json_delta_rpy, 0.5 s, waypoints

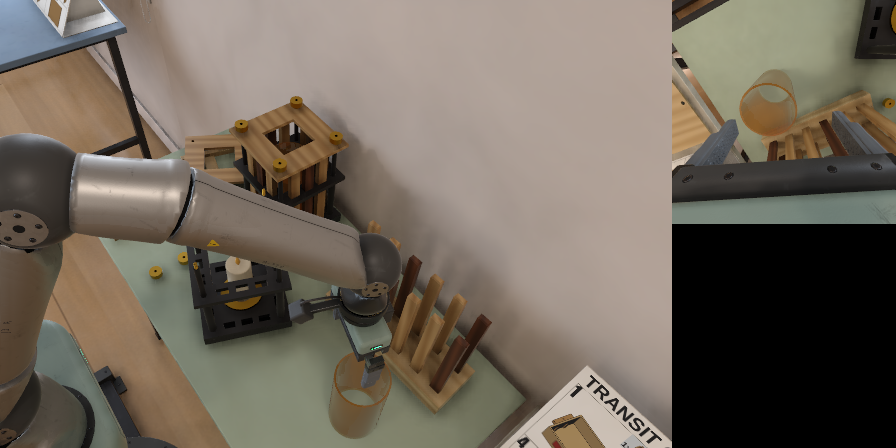R 488 -208 249, 0 0 -100, 30 95 0, 110. Base. Camera 214 -436 985, 42 46 -78, 78 -62 6

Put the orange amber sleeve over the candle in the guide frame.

{"arm": {"position": {"x": 4.5, "y": -30.2, "z": -49.4}, "rotation": {"roll": 0.0, "pitch": 0.0, "yaw": -0.1}}, "base": {"forward": 0.0, "left": -0.2, "turn_left": 0.0}}
